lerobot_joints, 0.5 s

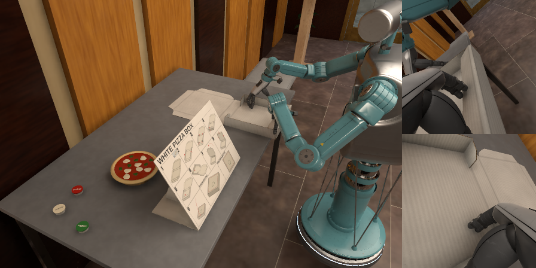R joints 60 17 -45 81 41 -87 9, 569 -109 33, -23 -14 -96, 82 50 -27, 96, tips 16 -13 123, 21 101 126, 4 106 125. L joints 40 30 -36 113 64 -80 -25, 439 85 51, 1 -5 -100, -24 97 -5, 96, tips 15 14 122, 21 -110 122, 3 -107 125. Torso joints 259. Base. Camera 206 1326 885, 37 -72 -59, -89 -45 -2
{"right_j1.pos": 59.6, "right_j2.pos": 16.8, "right_j3.pos": -45.0, "right_j4.pos": 80.7, "right_j5.pos": 41.4, "right_j6.pos": -87.0, "right_j7.pos": 9.1, "right_grip.pos": 100, "right_thumb_x.pos": 15.5, "right_thumb_y.pos": -13.2, "right_thumb_z.pos": 122.7, "right_index_x.pos": 21.0, "right_index_y.pos": 101.2, "right_index_z.pos": 125.7, "right_middle_x.pos": 4.0, "right_middle_y.pos": 106.5, "right_middle_z.pos": 124.7, "left_j1.pos": 40.3, "left_j2.pos": 29.8, "left_j3.pos": -36.1, "left_j4.pos": 112.9, "left_j5.pos": 63.8, "left_j6.pos": -80.3, "left_j7.pos": -25.4, "left_grip.pos": 100, "left_thumb_x.pos": 15.4, "left_thumb_y.pos": 13.6, "left_thumb_z.pos": 122.5, "left_index_x.pos": 21.1, "left_index_y.pos": -109.9, "left_index_z.pos": 122.5, "left_middle_x.pos": 3.5, "left_middle_y.pos": -106.6, "left_middle_z.pos": 125.1, "t1.pos": 258.5, "forward.pos": 0.0, "left.pos": 0.0, "turn_left.pos": 0.0}

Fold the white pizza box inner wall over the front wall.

{"right_j1.pos": 60.4, "right_j2.pos": 17.2, "right_j3.pos": -44.7, "right_j4.pos": 81.7, "right_j5.pos": 42.8, "right_j6.pos": -90.4, "right_j7.pos": 9.6, "right_grip.pos": 92, "right_thumb_x.pos": 15.5, "right_thumb_y.pos": 0.8, "right_thumb_z.pos": 126.4, "right_index_x.pos": 21.0, "right_index_y.pos": 95.7, "right_index_z.pos": 127.2, "right_middle_x.pos": 4.3, "right_middle_y.pos": 100.3, "right_middle_z.pos": 125.9, "left_j1.pos": 40.7, "left_j2.pos": 29.2, "left_j3.pos": -37.1, "left_j4.pos": 112.5, "left_j5.pos": 62.8, "left_j6.pos": -80.8, "left_j7.pos": -24.8, "left_grip.pos": 94, "left_thumb_x.pos": 15.3, "left_thumb_y.pos": -2.3, "left_thumb_z.pos": 126.4, "left_index_x.pos": 20.2, "left_index_y.pos": -98.9, "left_index_z.pos": 125.9, "left_middle_x.pos": 5.5, "left_middle_y.pos": -107.0, "left_middle_z.pos": 125.2, "t1.pos": 257.9, "forward.pos": 0.1, "left.pos": 0.1, "turn_left.pos": 0.0}
